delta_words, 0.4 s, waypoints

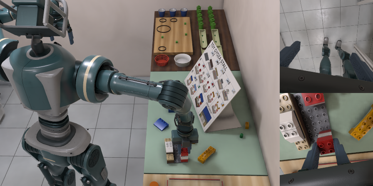R 127 1190 965, 0 100 0, 100 0 4, 30. L -463 904 1498, 0 100 0, 93 0 -38, 110. Base. Camera 1257, -4 65 76, 100 6 0

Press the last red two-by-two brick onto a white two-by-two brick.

R left 1 down 6 near 1 tipaway 0 close 30 L right 0 B501500500
